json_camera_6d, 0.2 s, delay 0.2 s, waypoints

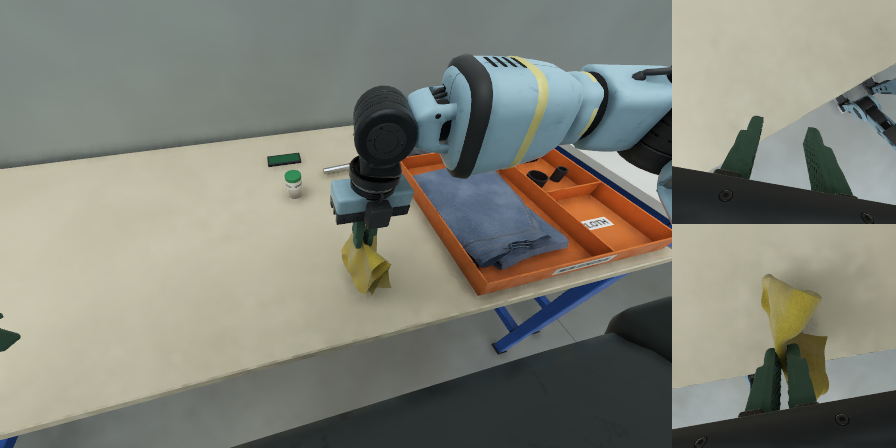R 47 27 459, -4 68 73, 97 -15 19, 8. L -421 129 322, 4 61 79, 86 38 -34, 40. Base. Head -14 48. Camera 518, 0 -67 -74
{"right": {"position": [0.047, 0.027, 0.459], "rotation": [-0.233, -0.721, 0.653, 0.972, -0.147, 0.185], "gripper": 0.008}, "left": {"position": [-0.421, 0.129, 0.322], "rotation": [0.512, -0.694, 0.506, 0.858, 0.385, -0.340], "gripper": 0.040}, "base": [0.000, 0.000, 0.000], "head": [-0.245, 0.839]}

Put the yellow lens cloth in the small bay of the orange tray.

{"right": {"position": [0.054, -0.004, 0.440], "rotation": [-0.232, -0.721, 0.653, 0.972, -0.144, 0.187], "gripper": 0.006}, "left": {"position": [-0.422, 0.129, 0.322], "rotation": [0.512, -0.695, 0.506, 0.858, 0.384, -0.340], "gripper": 0.040}, "base": [0.000, -0.001, 0.000], "head": [-0.246, 0.839]}
